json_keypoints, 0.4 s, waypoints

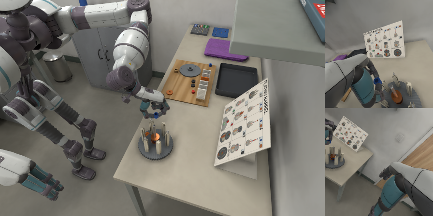R 516 -496 340, 0 0 -100, 100 0 0, 119, tips 21 -14 152, 30 130 154, 6 130 155. L 728 -57 185, 12 -11 -99, -84 -54 -4, 8, tips 25 -37 133, 27 -75 135, 9 -56 78. Base. Camera 915 -585 844, -20 65 -73, 96 27 -2
{"right": {"points": [515.8, -496.0, 459.6, 446.0, -496.2, 339.8, 585.0, -496.2, 339.5], "thumb": [21.3, -13.6, 151.9], "index": [30.0, 129.6, 153.6], "middle": [5.7, 130.3, 154.5]}, "left": {"points": [714.0, -43.3, 303.6, 716.6, -64.1, 184.6, 739.7, -49.1, 185.7], "thumb": [24.5, -37.4, 133.1], "index": [26.6, -74.6, 134.9], "middle": [9.1, -56.1, 78.3]}, "base": [0.0, 0.0, 0.000]}

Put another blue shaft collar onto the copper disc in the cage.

{"right": {"points": [515.3, -496.1, 459.6, 445.8, -496.1, 339.7, 584.8, -496.0, 339.6]}, "left": {"points": [716.1, -79.8, 298.3, 721.0, -99.7, 179.6, 738.0, -89.2, 180.3], "thumb": [27.6, -56.3, 124.1], "index": [29.6, -58.0, 125.9], "middle": [9.2, -56.1, 78.4]}, "base": [0.1, 0.0, 0.000]}
